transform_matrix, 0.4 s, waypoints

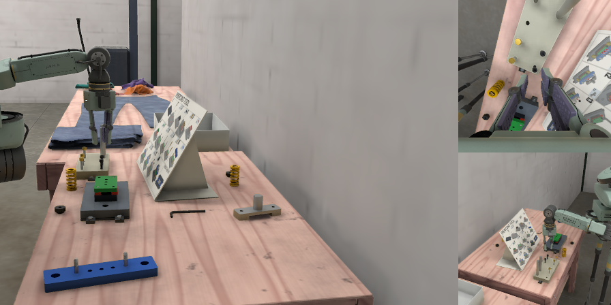R 573 230 128, 0 0 -100, 100 2 0, 25. Base. Camera -3 -1259 497, 56 79 -25, 82 -58 4
matrix: -0.019 1.000 -0.002 0.573 1.000 0.019 0.000 0.230 0.000 -0.002 -1.000 0.128; gripper: 0.025
base: 0.000 0.000 0.000

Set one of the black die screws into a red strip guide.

matrix: -0.115 0.993 -0.003 0.572 0.993 0.115 0.001 0.229 0.002 -0.003 -1.000 0.069
